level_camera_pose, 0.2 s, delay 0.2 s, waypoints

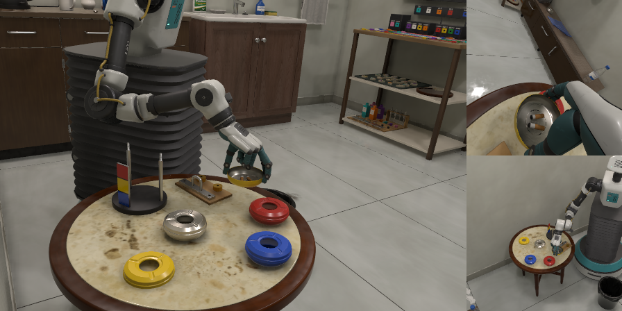R 60 437 950, 2 100 -1, 95 -2 -31, 91, tips 15 -5 124, 24 101 125, 6 100 126, -10 43 56, -22 42 51. Base. Camera 1030, 2 38 93, 100 -6 0
R515609488502600499595498469091t500500500i500500500m500500500r500500500l500500500 B500500500

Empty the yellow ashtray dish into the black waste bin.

R517609497501600500597498475076t501523502i499486502m500490500r500499500l501500500
